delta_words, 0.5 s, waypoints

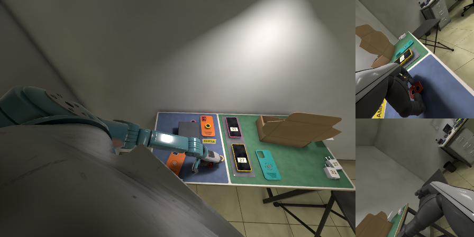R 497 626 -282, 12 -11 99, 99 11 -11, 96, tips 15 -12 123, 21 106 124, 4 106 125. L 169 729 258, 0 100 0, -99 0 -10, 14, tips 17 -26 107, 18 -66 108, 6 -44 65. Base. Head 42 52. Camera 729, 0 79 61, 100 0 0

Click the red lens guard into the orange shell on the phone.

R near 1 L left 57 up 43 away 22 tipaway 7 cw 9 tipright 8 close 14t500499499i500504499m500500500 B500500500
